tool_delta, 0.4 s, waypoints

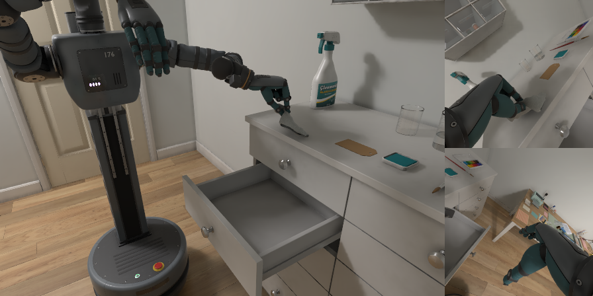R -149 100 621, 0 100 0, 49 0 -87, 96, tips 15 -12 123, 21 106 124, 4 106 125, -13 107 122, -28 104 102. L 176 272 796, 45 89 2, -89 45 -3, 0, tips 15 -38 125, 16 -53 126, 6 -45 63, -10 -43 56, -22 -42 51. Camera 1196, -2 44 90, 100 3 0

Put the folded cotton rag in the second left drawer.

R500500500500500500500 L504474467480505510500t502478491i504520491m500500501r500500500l501500501
